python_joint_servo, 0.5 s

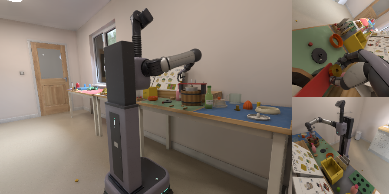R joints 109 36 72 77 -41 -71 -66, 522 -50 946, 0 -2 -100, -15 99 -2, 22, tips 12 22 104, 21 58 105, 5 56 105, -8 34 51. Torso joints 682. Base. Camera -587 -796 998, 66 74 -15, 74 -67 -3
arm.servo_j([1.909, 0.620, 1.263, 1.342, -0.718, -1.244, -1.158])
arm.gripper.move(0.022)
arm.move_thumb(0.012, 0.022, 0.104)
arm.move_index(0.021, 0.058, 0.105)
arm.move_middle(0.005, 0.056, 0.105)
arm.move_ring(-0.008, 0.034, 0.051)
torso.move(0.682)
base.move(0.000, 0.000, 0.000)

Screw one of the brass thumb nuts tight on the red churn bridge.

arm.servo_j([2.440, 0.571, 0.701, 1.883, -1.307, -0.559, 0.579])
arm.gripper.move(0.007)
arm.move_thumb(0.015, 0.038, 0.099)
arm.move_index(0.019, 0.048, 0.102)
arm.move_middle(0.005, 0.049, 0.102)
arm.move_ring(-0.008, 0.034, 0.049)
